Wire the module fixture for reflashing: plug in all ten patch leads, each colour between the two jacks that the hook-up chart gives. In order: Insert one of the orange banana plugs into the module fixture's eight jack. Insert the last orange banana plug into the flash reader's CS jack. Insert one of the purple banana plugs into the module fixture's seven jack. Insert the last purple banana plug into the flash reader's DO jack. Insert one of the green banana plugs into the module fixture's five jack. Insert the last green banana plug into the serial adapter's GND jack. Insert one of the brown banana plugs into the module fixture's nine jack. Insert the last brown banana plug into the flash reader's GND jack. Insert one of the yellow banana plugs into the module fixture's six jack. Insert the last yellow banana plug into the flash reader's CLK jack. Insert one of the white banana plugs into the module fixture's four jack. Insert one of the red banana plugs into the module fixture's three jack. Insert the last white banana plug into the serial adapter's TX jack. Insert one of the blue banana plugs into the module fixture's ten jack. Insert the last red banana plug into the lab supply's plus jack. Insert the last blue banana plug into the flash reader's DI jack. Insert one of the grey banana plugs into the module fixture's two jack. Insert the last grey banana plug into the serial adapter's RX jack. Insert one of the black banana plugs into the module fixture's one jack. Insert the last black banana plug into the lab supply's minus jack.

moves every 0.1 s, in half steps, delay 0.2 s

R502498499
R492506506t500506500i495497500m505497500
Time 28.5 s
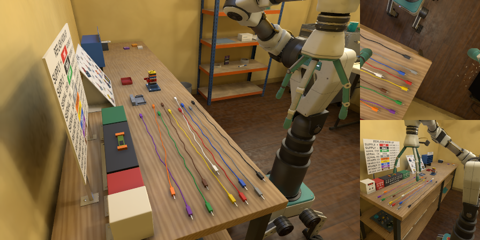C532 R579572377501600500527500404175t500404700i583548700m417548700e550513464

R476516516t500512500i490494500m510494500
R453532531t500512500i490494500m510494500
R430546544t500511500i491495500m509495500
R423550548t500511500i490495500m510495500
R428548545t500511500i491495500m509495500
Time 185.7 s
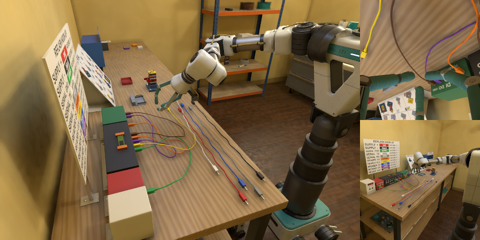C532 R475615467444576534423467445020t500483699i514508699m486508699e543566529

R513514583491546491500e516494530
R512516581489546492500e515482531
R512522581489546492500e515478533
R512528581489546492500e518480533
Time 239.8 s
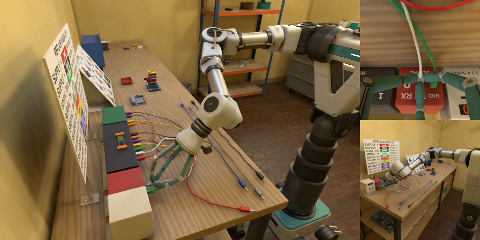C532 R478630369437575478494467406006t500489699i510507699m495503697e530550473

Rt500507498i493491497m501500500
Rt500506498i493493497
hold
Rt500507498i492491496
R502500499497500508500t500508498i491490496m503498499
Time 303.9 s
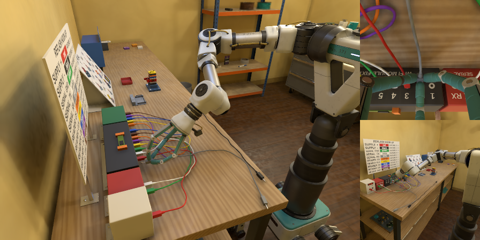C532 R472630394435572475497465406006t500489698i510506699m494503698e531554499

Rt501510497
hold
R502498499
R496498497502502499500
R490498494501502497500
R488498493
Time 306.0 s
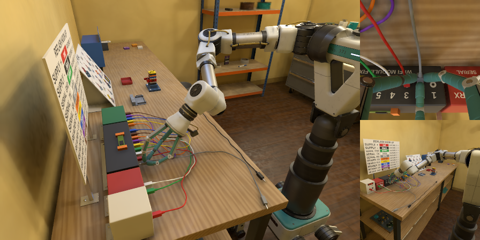C532 R469630393436573476496466406007t500489699i510506699m493504699e531554497

R496502495495500513500t501517493i481482489m509495496
R490500494t501518493i479480488m511494495
R488498493t501519492i477479487m511493495
R488498494t501518493i479480488m510494496
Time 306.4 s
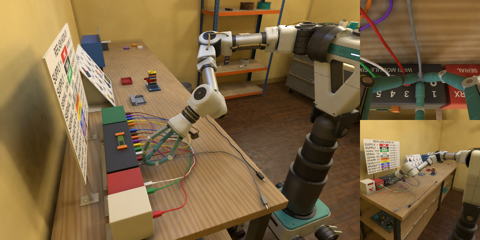C532 R468630392431568475498463407005t500490698i510506699m495503698e531557498

Rt501518493m508495497
hold
hold
R502502499498502505500t501509497i489490495m504498499
R509502500496502511500t500501500i500500501m501500500
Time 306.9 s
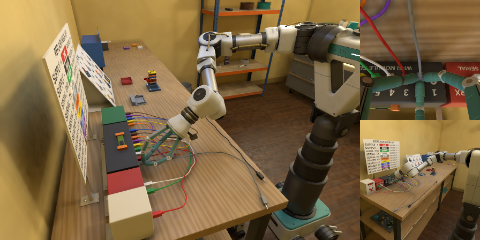C532 R467630392430567474499463407004t500490698i510505699m496502697e531558498

R517504503494504516500t500499500i501500500m499501500e504520509
R525502506493504519500t500499500i501500500
R529500504494502516500i500499499m499500500
R526500503495502513500
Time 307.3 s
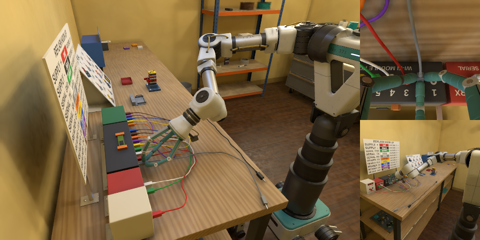C532 R467630392427563474499461408007t500488699i511507700m496503697e531560498

R516498501
R509498500498500505500m495503501
R504498500499500503500t500499501i501501501m494504502
Rt500498501m494503502
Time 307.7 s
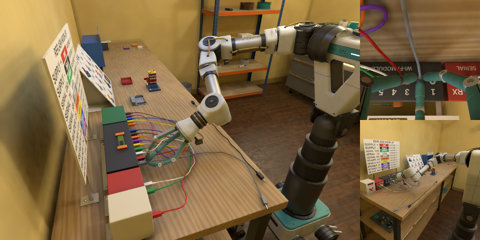C532 R470630393422557473501459409008t500488698i511506699m495503697e532563499

Rm497502501
hold
Rt500505500i495497500m504498500
Rm504498500
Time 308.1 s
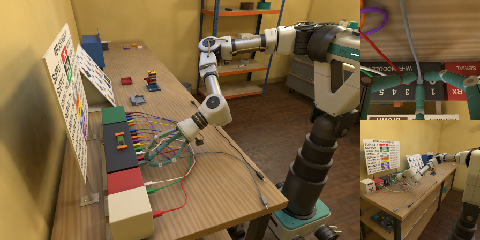C532 R471630393422556473502458409015t500486699i512507700m488507699e532563499

Rt500505500i495497500m504498500
Rt500505500i495497500m504498500
Rt500501500i499499499m504497500
Rt500499500m504497500
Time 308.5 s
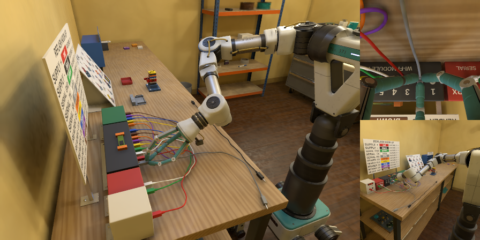C532 R471630393422556473502458409005t500491700i508505700m493505699e532563499

Rm504497500
Rm504498500
Rt500505498i496497498m504498498
R504498498t500510496i490495496m509495495
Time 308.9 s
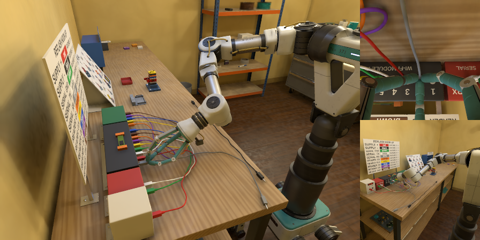C532 R471630393422556473502458409002t500490700i508504699m496502700e532563499

R501498497t500508497i492496497m507496496
R498498496t500507498i491495497m508495496
R494496496t500500501i500500501m501499500
R491494495t500502501i501501501
R488492494t500504500
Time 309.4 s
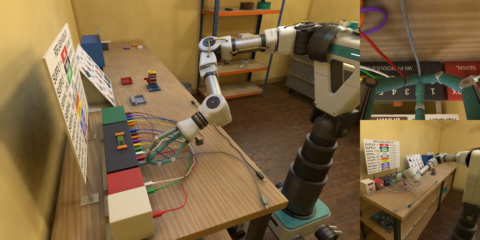C532 R470630393422556473502458409000t500493699i506503699m497502699e532563499

R486490493t500501500i499500500
R482490491t500506497i492496497m507495496
R480492492t500507497i490495497m509494496
R480492492
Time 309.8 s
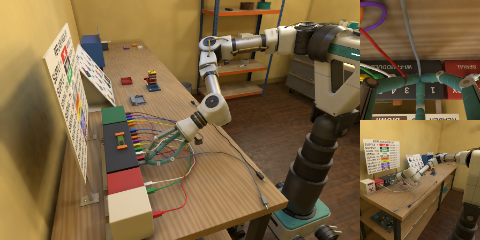C532 R470629393422556473502459409001t500492700i508503699m497503700e532563499

R479492492
R483494493
hold
hold
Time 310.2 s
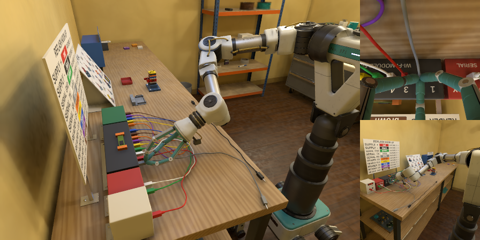C532 R468629392422557473501459409000t500492699i508502699m499501699e532563498

hold
R492494497t500507498i491498497m505497497
R500496500t500501499i497501499m498501499
R505496502t500495500i504505500m490506501
R510494502t500492500i506506500m488507501
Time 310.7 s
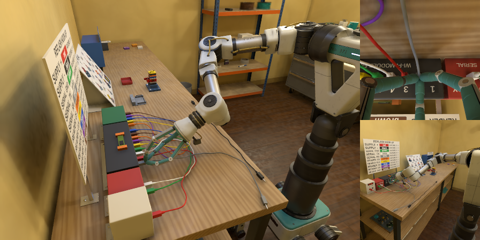C532 R468629392422557473501459409000t500491699i508502699m498501699e532563498

R521478501t500492501i507507501m491505501e499488507
R532462498500498500500i504503500e497476508
R554444492504490494500t500500501i501501500
R573438485507480486500t500501500
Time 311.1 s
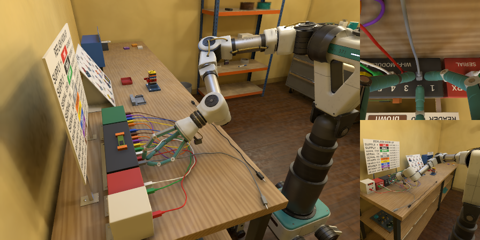C532 R470628392422556473502458409020t500483699i514508699m486508699e532563499

R586444481508472480500
R587454478512466479500
R588466476514462478500e502442528
R587472474514460478500e502440519
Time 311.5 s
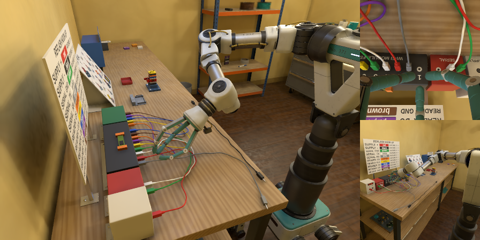C532 R481619390429562467509461408020t500484700i515509699m486508699e531556502

R591476472515458480500
R592480470515458480500
R594486469514456482500
R595490468515456484500
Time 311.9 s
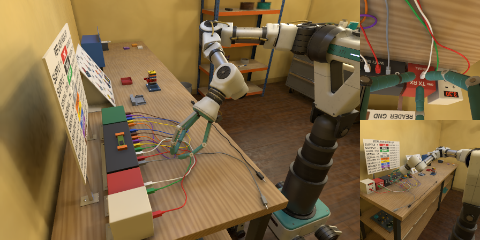C532 R496616385445572458525466409020t500484700i515509699m486508699e532547505

R595492468514456487500
R598494464515454489500e499460480
R600500463514454491500e499462474
R600504463512454492500e499464465
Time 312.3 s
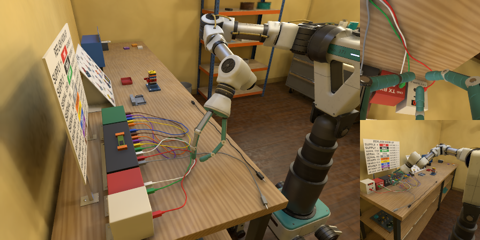C532 R512615380463580453544470415020t500484700i515509699m486508699e532540503

R602508463511454495500e498472463
R602510463509452496500
R602516463509452496500
R602520463507452497500
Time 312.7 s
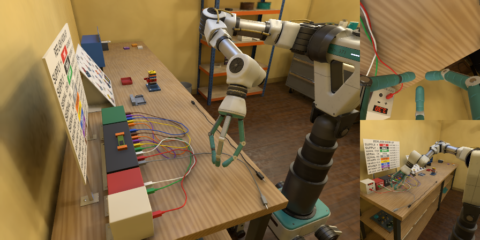C532 R529616374478584450563473427020t500484700i515509699m486508699e531534498

R601528461505452497500
R601536461504454500500
R599550462502462499500
R594562464500472500500
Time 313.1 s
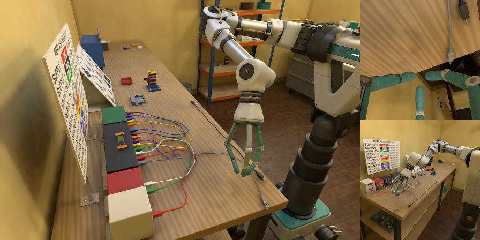C532 R546620367493586450580475445020t500484700i515509699m486508699e531532490

R571566473
R546560485500492500500
R523540491
hold
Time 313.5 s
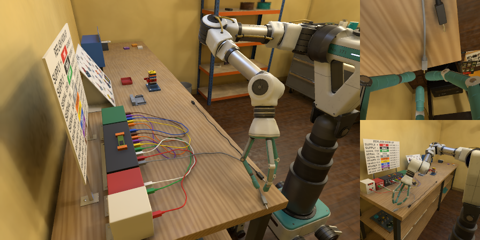C532 R560630362500587450587475458020t500484700i515509699m486508699e530539481

hold
hold
hold
R502508499
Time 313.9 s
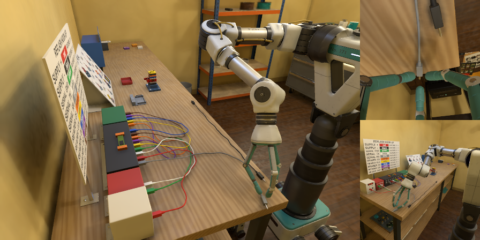C532 R562634362501587450587475458020t500484700i515509699m486508699e530543479

R502518499500498500500e500508500
R502524499
R502526499
R502524499
R502520499
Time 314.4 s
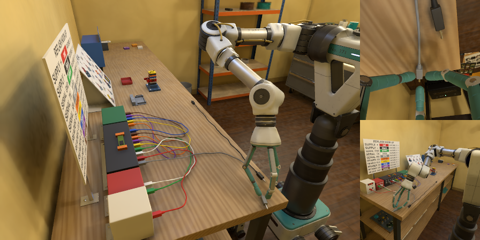C532 R562636362501587450588475459020t500484700i515509699m486508699e530545479

hold
hold
hold
hold
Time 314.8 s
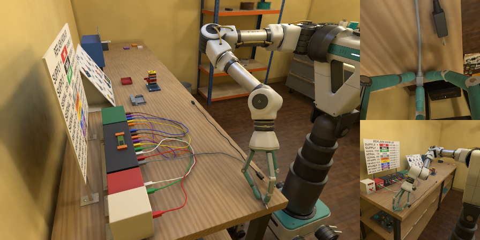C532 R561639362501587450588475459019t500484699i515509699m486508699e530547479

Rt500499500
Rt500504500i496498500m504498500
hold
R504500498t500504500i496498500m504498500
Rt500499500i500499500m501500500
Rt500504499i495497498m506496498
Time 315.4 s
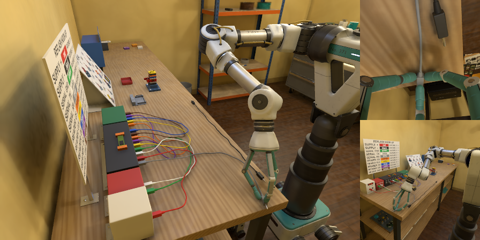C532 R561640362501587450588475459014t500487699i512507699m488507700e530547479

Rt500507497i491495496m510495496
R500488500i492495497
R498468501500502500500t500506498m508496497
R487442504500508500500i493493497m505497498
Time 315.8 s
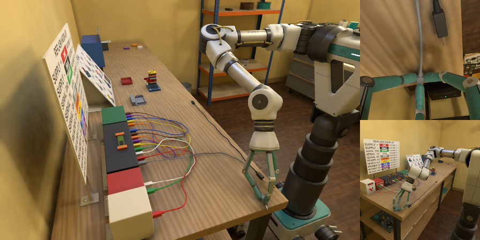C532 R561639362501586450588475459010t500489699i510507699m490506699e530548479

R469418510500520500500t500507498i491491496m501499500
R450410515500530500500
R437418521500540500500i491490496e504448540
R425432525498546501500i492490496e505462538
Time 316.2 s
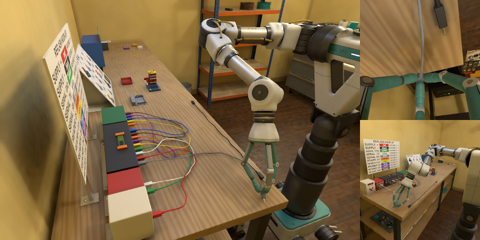C532 R558631363498586450585475454006t500489699i510507699m494503697e530543481

R418444523498548501500
R410456525496548502500
R408466526496548502500t500508497i492489495
R404476526495550504500
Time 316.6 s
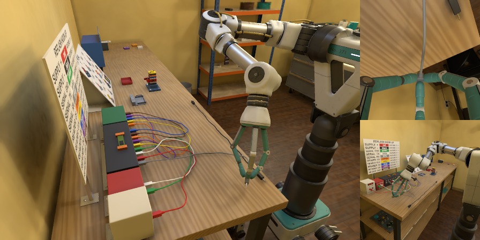C532 R545620367486586451571474435006t500489699i510507699m494503697e530536487

R405482523494550505500
R404490521494548505500i492488495m500500501e500512522
R404496521492548506500e500516513
R403502520493548508500e498520510
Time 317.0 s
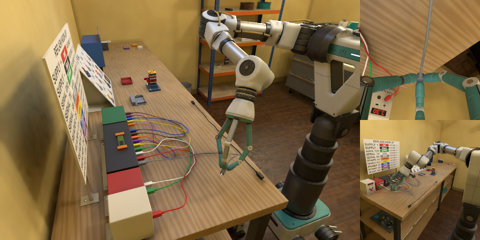C532 R528616371472584454552473419006t500489698i510506698m495503697e530536491

R404506517491548509500e497528499
R405512514492548511500e497530493
R406516512491548513500
R409522508491546513500t501509497m499500500
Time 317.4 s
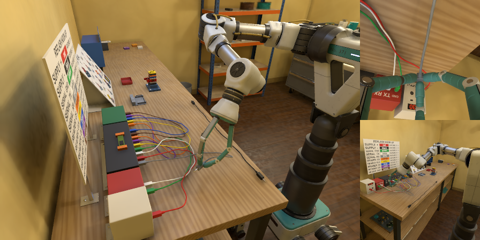C532 R511616375457581460530470409007t500489699i510506698m494503698e530538493

R410528503492546515500
R407538500492542515500
R402548494493534514500e498548454
R409552490496524511500t501510497i490488495m501500500
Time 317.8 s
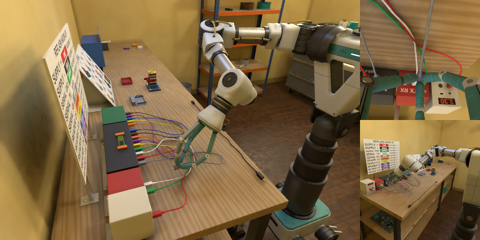C532 R495620377443576469507467406007t500489699i510506698m493504698e530544489

R426548489t500505499i495493498m498501501
R452536492t500506498i494492497
R475520494i495493497
Rt500505498i494494497m504498498
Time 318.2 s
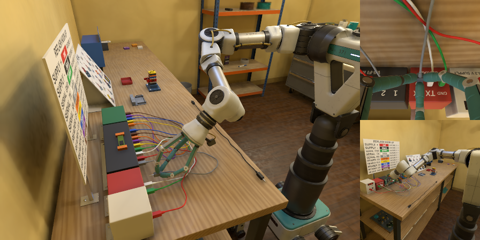C532 R480628376436573476496466406008t500489699i510506699m493504699e529551482

hold
Rm501500499
Rt500506498i494492497
Rt500505499i495493498
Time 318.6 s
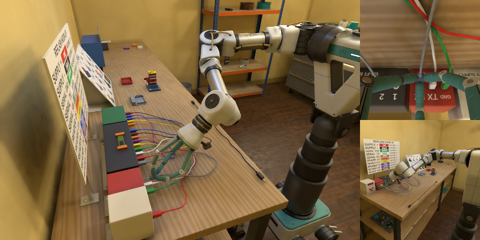C532 R478630376435572476497465406007t500489699i510507699m494503697e530553481

R499496498501500497500
R494496496502500495500i494494497m502499499
R491494495503498492500
R491496495
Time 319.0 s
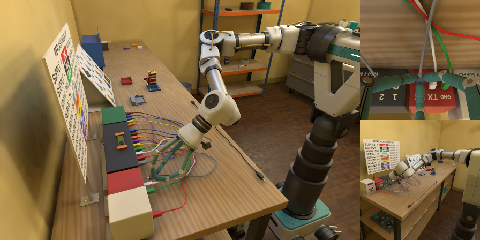C532 R478630376436573476496466406008t500489699i510507699m493504698e530553481

R493496494i495493498m499500501
R493496494501500497500t500507498i494492497m501499500
R493496494t500508497i493491496m503498499
R491496495t500505498i495493497m500501500
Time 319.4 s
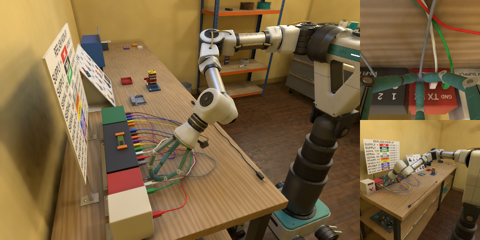C532 R476630375438575476496467406007t500489699i510507699m494503697e529552481

hold
Rt500506498i493492497m501500500
Rt500505499i494494498m501499500
Rt500506498i493493497m502498499
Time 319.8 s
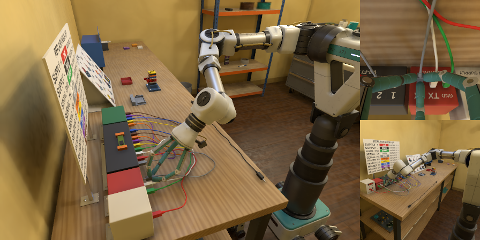C532 R475630375439576476496467406007t500488699i510506699m494504697e530552480

Rt500507498i493492497
Rt500508497i491491496m504498499
R502500499498500505500t501513495i486487493m510494496
R502502499496500515500t501517493i481484490m516491492
R502504499493500519500t501518493i479483489m516491492e502520508
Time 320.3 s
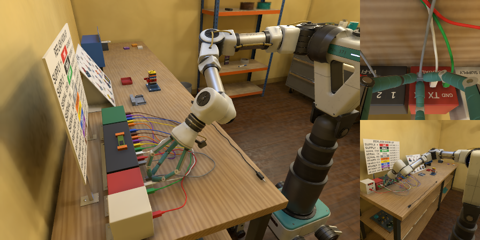C532 R475630375439575476496467406006t500489699i510506699m495503697e530552480

R499504498493500519500
R494502496493500514500m512493495
R488502494i478483489
R486500493
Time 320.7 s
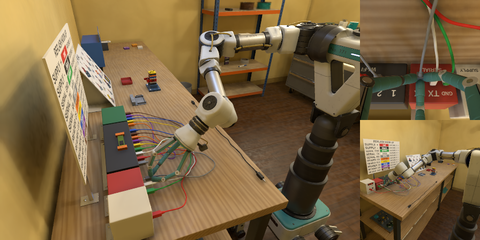C532 R474630374432569474499464407003t500489698i510506699m499501695e530554481

hold
Ri477488489m513492494
hold
hold
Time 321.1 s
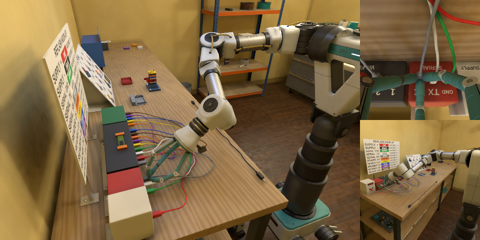C532 R473630374430567473500462407003t500489698i511505699m499501695e530556480

R503502501498502505500t500516494i480488491m511494495
R510502502496502511500t500508498i489493496m502499500
R518504505494504516500t500499501i499499500m492504504
R525504506493504519500t500496501i503501501m488506504
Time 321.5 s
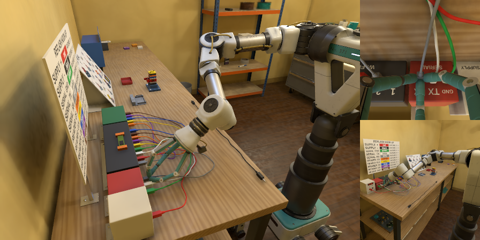C532 R473630374430566473500462407002t500490698i510506698m499501695e530556480

R527502505494504516500t500496501m488507504
R526500503495504513500i504499501m494503502
Rm499501501
R511498499498502505500i503500501
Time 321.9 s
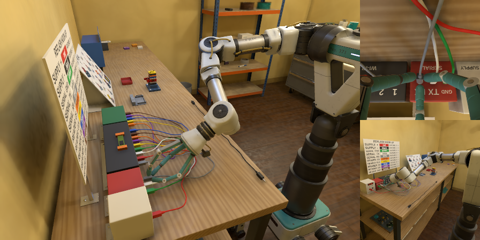C532 R476630375423558473501459409015t500485700i511508699m487507699e530560481

hold
hold
hold
Rt500504500i498499500m503498500
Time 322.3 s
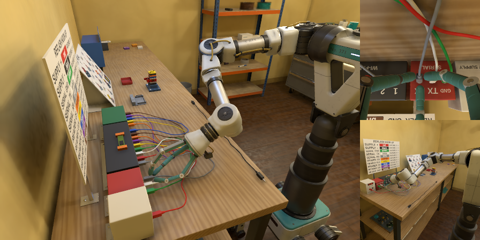C532 R477630375421556473502458409016t500485700i513507700m487508700e531562481

Rt500506500i495497500m505497500
Rt500506500m505497500
Rt500506500i495497500m505497500
Rt500506500i495497500m505497500
Rt500501499i499500499m505497499
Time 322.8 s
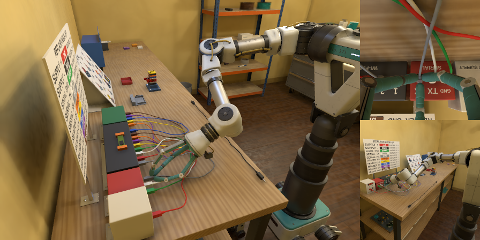C532 R477630375421556473502458409006t500491700i509505700m492505700e531562481

Rm506497499
Rt500505498i495497498m504497498
Rt500511497i488493496m510494495
Ri488493496
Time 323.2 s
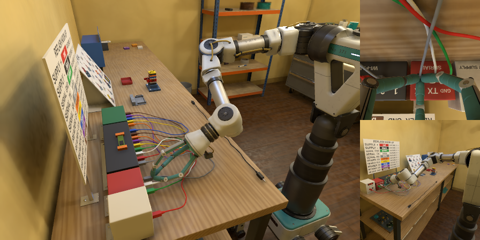C532 R477630375421556473502458409001t500492700i507505700m496502700e531562481

Rt500510497i488493495m511493495
R499498498t500511496i487492494m513492494
R496498495t500508497i491494496m508495496
R491494495e498492496
R486492493t500509497i489493496m510494496
